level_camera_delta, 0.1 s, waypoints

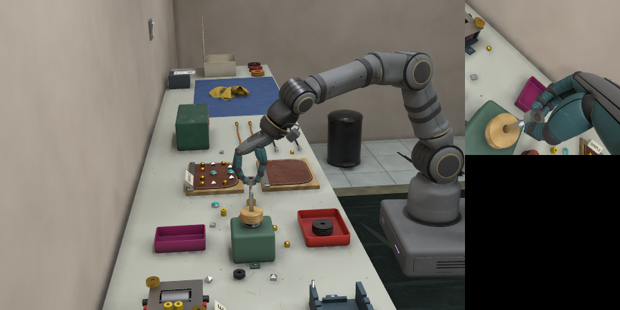R 22 493 1149, 0 100 0, -100 0 8, 15, tips 13 24 104, 20 51 105, 6 53 105. Base. Camera 691, -1 35 94, 100 4 0

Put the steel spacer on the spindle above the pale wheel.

R499509500498500500486t501515496i499493498m499491496 B500501500
